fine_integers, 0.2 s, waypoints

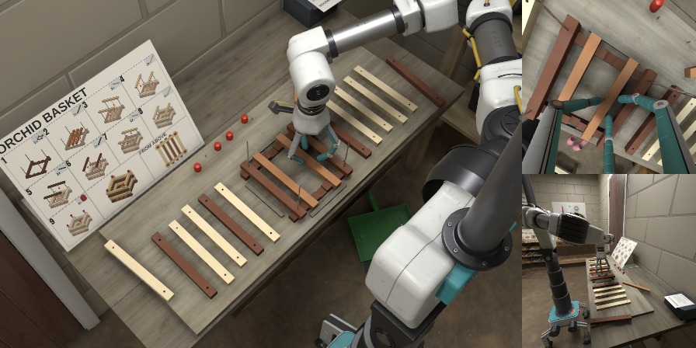R 419 -202 52, 0 -5 -100, 2 -100 5, 37, tips 0 -22 199, 23 13 200, -23 13 199. Base. Camera -75 430 1264, 38 -36 -85, -70 -71 -1
41907,-20174,5238,30952,260,64,3656,0,-2157,19943,2285,1340,19961,-2258,1287,19936,0,0,0

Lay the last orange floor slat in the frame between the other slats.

43707,-21804,14878,30952,-2314,13,3642,0,-2179,19949,2265,1381,19966,-2295,1333,19941,7,78,2
